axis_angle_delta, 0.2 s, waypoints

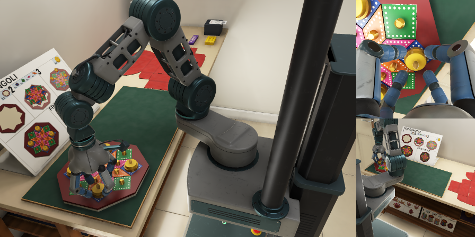R 409 219 57, 0 0 -100, 34 94 0, 47, tips 0 -33 157, 33 0 158, 0 33 157, -33 0 158. Base. Camera 7 636 665, 27 -76 -59, -95 -31 -4

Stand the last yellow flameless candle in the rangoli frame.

position: -0.1 -0.1 2.7; gripper: 8.5; thumb: 0.0 -1.8 0.0; index: 1.9 0.0 0.0; middle: 0.0 1.9 0.0; ring: -1.9 0.0 0.0
base: 0.0 0.0 0.0
